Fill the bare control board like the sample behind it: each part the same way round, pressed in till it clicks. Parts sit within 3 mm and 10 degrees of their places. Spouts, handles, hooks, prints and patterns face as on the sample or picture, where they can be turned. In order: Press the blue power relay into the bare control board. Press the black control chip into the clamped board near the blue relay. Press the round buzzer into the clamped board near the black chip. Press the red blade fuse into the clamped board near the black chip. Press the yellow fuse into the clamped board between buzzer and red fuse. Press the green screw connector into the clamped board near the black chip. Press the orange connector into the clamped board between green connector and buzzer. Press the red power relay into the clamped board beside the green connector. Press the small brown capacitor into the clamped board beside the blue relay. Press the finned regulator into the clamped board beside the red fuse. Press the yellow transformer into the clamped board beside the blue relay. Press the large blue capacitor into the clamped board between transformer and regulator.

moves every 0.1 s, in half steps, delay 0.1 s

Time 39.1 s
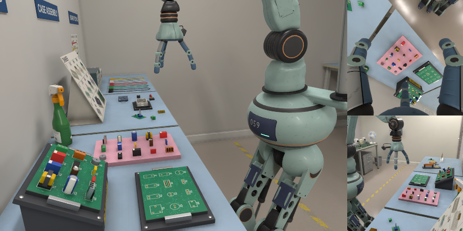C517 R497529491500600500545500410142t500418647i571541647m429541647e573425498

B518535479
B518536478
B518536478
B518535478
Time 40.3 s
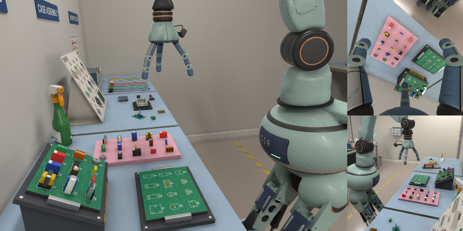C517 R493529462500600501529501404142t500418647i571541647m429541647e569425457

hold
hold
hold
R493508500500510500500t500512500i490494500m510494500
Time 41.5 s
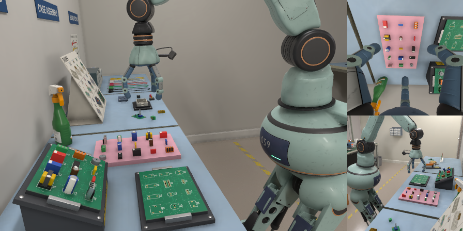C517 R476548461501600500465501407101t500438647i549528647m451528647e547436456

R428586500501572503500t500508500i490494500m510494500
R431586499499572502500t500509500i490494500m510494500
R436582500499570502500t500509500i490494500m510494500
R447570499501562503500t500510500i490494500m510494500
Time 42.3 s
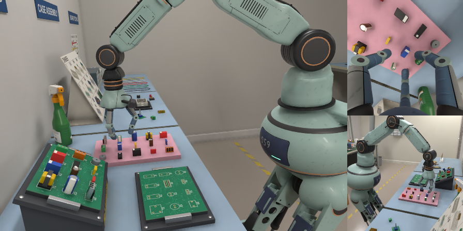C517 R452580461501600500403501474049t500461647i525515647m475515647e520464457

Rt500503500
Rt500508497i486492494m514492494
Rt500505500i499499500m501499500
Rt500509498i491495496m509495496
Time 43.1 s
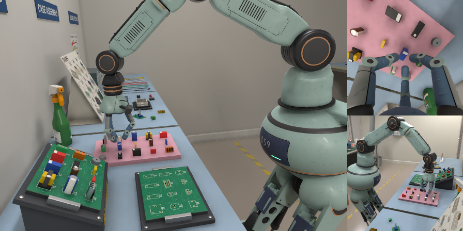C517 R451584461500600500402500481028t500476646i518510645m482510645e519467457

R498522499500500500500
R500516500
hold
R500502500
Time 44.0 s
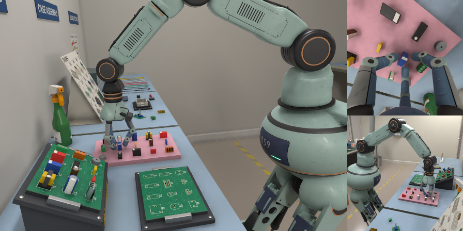C517 R451589461500600501402500480028t500478647i519511647m481511647e517470457

Rt500505500i495497500m505497500
Rt500505500i495497500m505497500
Rt500501500i495497500m505497500
Rt500505497i494496496m506496496
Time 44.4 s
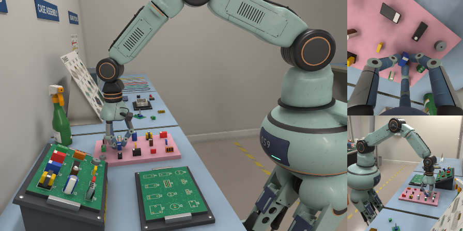C517 R451589461500600501402500480019t500482647i515509647m485509648e517470457

Rt500514492i483490489m517490489
Rt500523487i475485481m525485481
Rt500524486i475485481m525485481
R500498500t500523487i477485483
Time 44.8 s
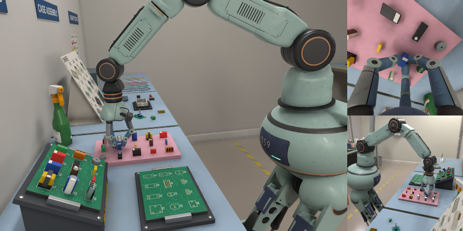C517 R451589461500600501402500480012t500483646i510507645m490507645e517470457

R498490499i479485483m521485483
R499478497500502500500
R503464490500508500500i479484484m520484484
R512452479500516500500
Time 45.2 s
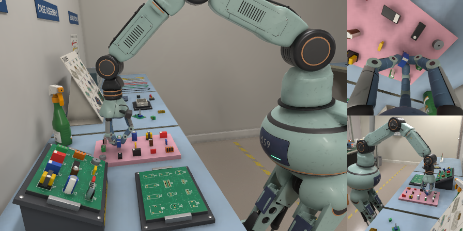C517 R451586460500600501402500482011t500484646i510507644m490507644e518468457

R521444459500528500500
R530444441500536500500
R537454429498544499500t500523487i480483484m520483484
R543464418498552499500t500522488i477485482m523485482
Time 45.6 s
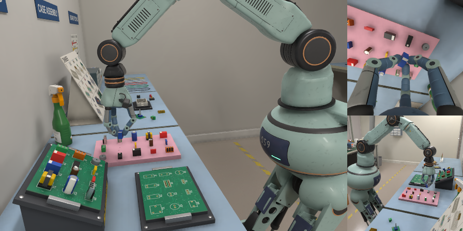C517 R456574450500600501400500504011t500484646i510507645m490507644e524459453

R545474410498556499500
R545482410498556499500
R545490410499556497500
R546496409499556497500
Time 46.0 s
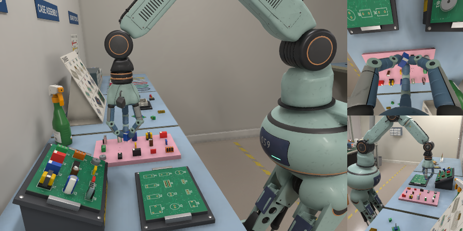C517 R465569431500600500410499544011t500484646i509508644m491508644e531451444

R546502409498556499500
R546506409498556499500
R546514409498558499500
R545520410498556499500
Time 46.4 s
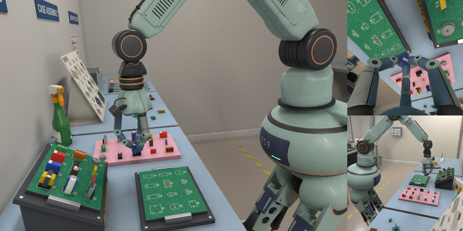C517 R475570411500600500436500577010t500484646i509508644m492508644e536449435

R542530416498552499500
R540536424498546499500
R529540443498536499500m521484483
R521542459498528499500
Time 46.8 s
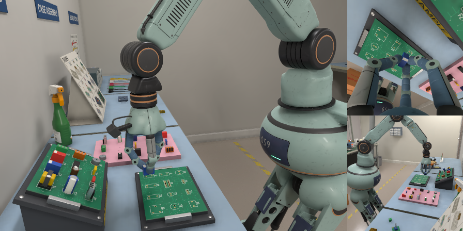C517 R484576393500600500468500595010t500484646i509508644m492508644e537452426

R511536477498518499500
R504526489498510499500
R501514498
hold
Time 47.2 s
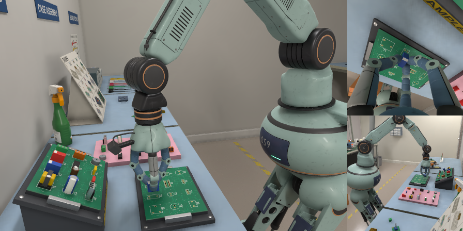C517 R486583389501600499480501598010t500484646i508508644m492508644e536456421

R499500502499500502500
hold
hold
R500502500500498500500
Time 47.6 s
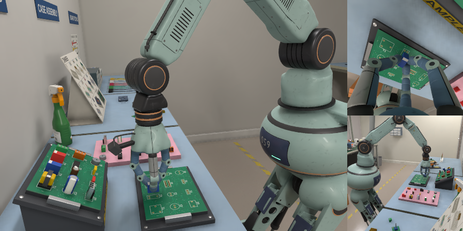C517 R486584389500600498480502598010t500484646i508508644m492508644e535456421

R501504503
R501506503
R500510500
R498512499
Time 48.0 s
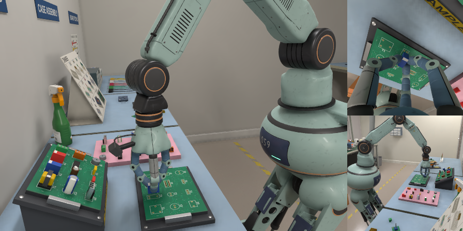C517 R486585389500600498479502598010t500484646i508508644m492508644e535456421

R498510499
R500510500
R502514501
R502518501
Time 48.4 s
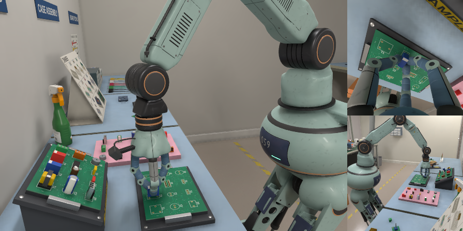C517 R486587389500600498479502598009t500484645i507508644m492508644e534458421

R500520500i480484484
R500522500
R500524500
R500522500
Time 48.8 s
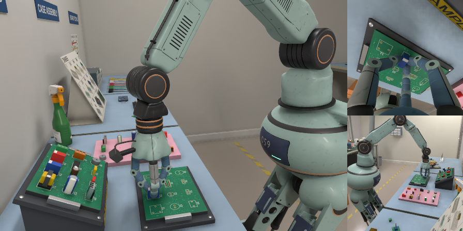C517 R486588389500600498479502598009t500485645i507508644m493508643e534459420

hold
hold
R502510501t500511495i489492493m511492493
R502500501t500499500i499500500m501500500
R502498501t500498500i502501500m498501500
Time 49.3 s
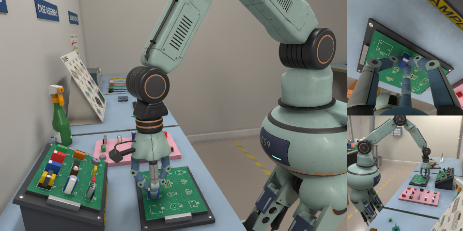C517 R486588389500600498479502598009t500484645i507508644m493508644e534459420

Rt500496500i503502500m497502500
R500498500
R500494500
R499486502t500501500i503501500m497501500
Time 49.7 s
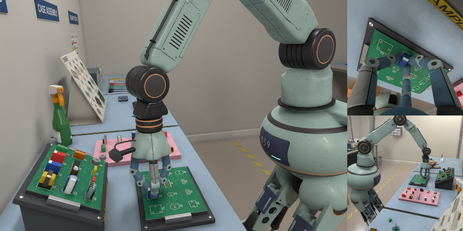C517 R486587389500600498479502598017t500480645i510510644m490510644e534459420

R498480503t500500501i505501501m494501501
R493468512t500499501i507500502m493500502
R485456526t500498501m494500502
R475454548t500498500i504500501
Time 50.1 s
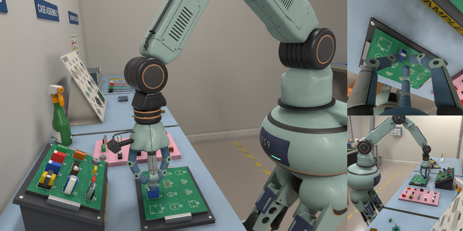C517 R485582391500600498479502598023t500480646i516511645m484511645e535456422

R464460567
R456472581t500499500i502500501m498500501
R450484587
R449494588503500499500
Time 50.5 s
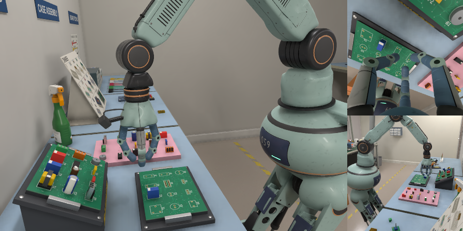C517 R477574406500600498479502598027t500478646i519511646m481511646e535451430

R450500587
R452508588
R451512589502502501500
R453518586
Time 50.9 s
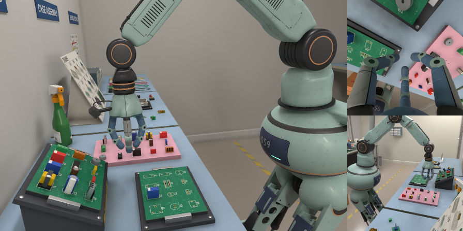C517 R466575426501600499479501598028t500478646i519511647m481511647e530454439

R454522580
R461524567502500501500
R470524552
R481522533
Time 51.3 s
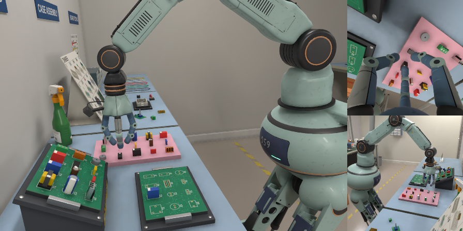C517 R457579442501600500480501598028t500478646i519511647m481511647e524460447

R492520518502500501500
R496512507
hold
hold
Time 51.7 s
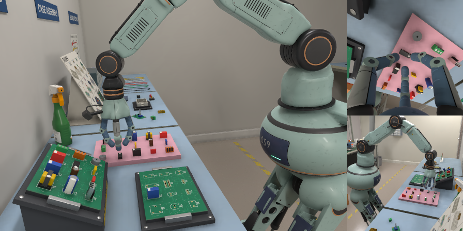C517 R455583445500600500480500598028t500478646i519511647m481511647e521463449

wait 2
R503512490i499500500m501500500
R505522484t500501500i498499499m502499499
R505530487t500502500i498499500m502499500
R503530495t500501500i498499500
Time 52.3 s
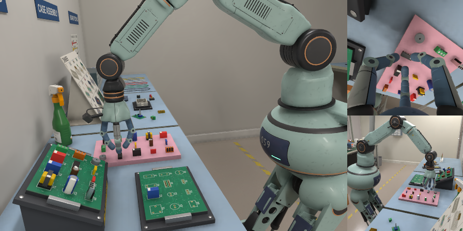C517 R455585444500600500480500598027t500478646i519511647m481511647e521465448

R501524498i499499500m501500500
R498514499t500501500
R500510500
R500508500
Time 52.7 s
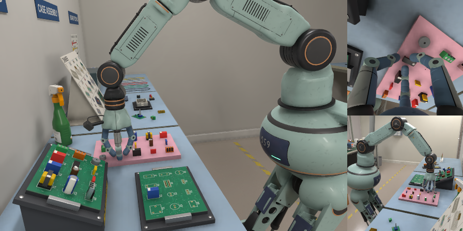C517 R456590443500600500480500598024t500479646i517510647m483510646e519468448

hold
R500502500
Ri500501500
hold
Rt500504500i496498500m504498500
hold
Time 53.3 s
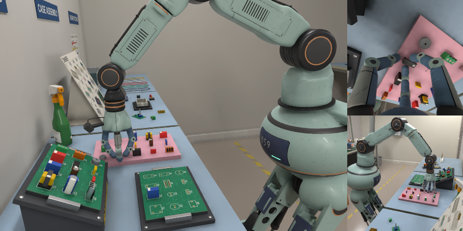C517 R456591443500600500480500598023t500480646i517510646m483510646e519468448

Rt500504500i496498500m504498500
Rt500501499i498499499m502499499
Rt500503499i496498498m504497498
hold
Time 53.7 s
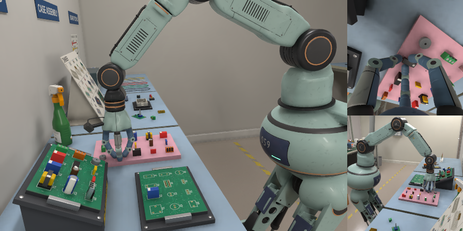C517 R456591443500600500480500598016t500485646i514508647m486508646e519468448

Ri496498498m504498498
hold
hold
hold
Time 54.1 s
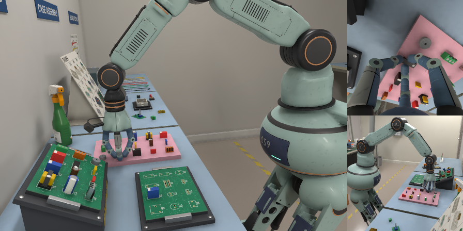C517 R456591443500600500480500598013t500487645i513507646m487507646e519468448

hold
hold
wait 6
R500496500
R500492500
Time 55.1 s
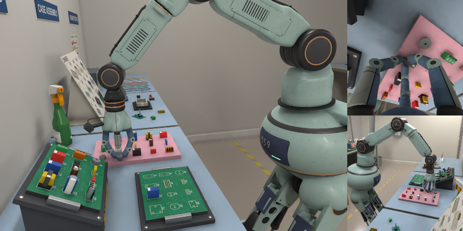C517 R456591443500600500480500598013t500487645i513507646m487507646e519468448

R500488500
R500488500
R498492499
R497498498
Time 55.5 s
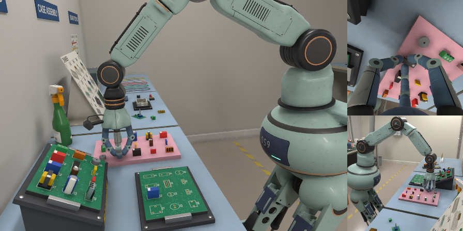C517 R456589443500600500480500598013t500487645i513507646m487507646e519467448

R496502500
R496502500
R497504501
R498504499
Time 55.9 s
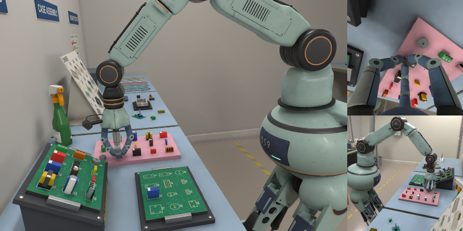C517 R455589443500600500480500598013t500487646i513507646m487507646e519467448

hold
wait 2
Ri498499499m502499499
R500502500i499500500m501500500
Rt500498500i502501500m498501500
